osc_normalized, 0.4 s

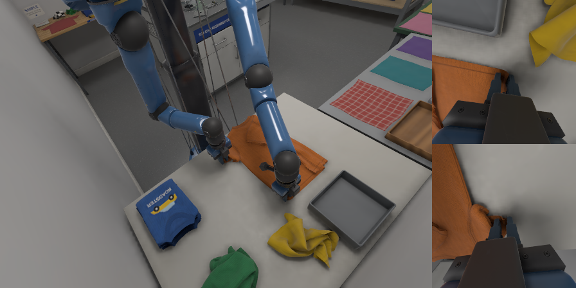R 323 -137 19, 0 5 -100, 1 -100 -5, 15. L 614 -66 14, 7 5 -100, 0 -100 -5, 16. Base. Camera 790 -385 796, -56 28 -78, 61 78 -16

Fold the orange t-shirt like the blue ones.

[0.001, 0.026, -0.010, 0.000, 0.000, 0.000, 0.89, -0.005, 0.028, -0.003, 0.000, 0.000, 0.000, 0.86, 0.000, 0.000, 0.000]
